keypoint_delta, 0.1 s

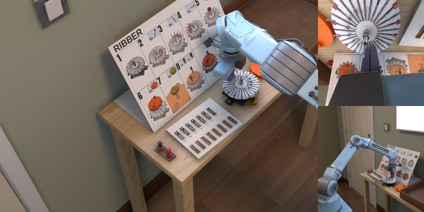R 137 1066 1002, 1 100 0, -55 0 -83, 0. Camera 1887, -6 77 64, 100 8 0

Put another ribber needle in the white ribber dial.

R500500500505500508494500492
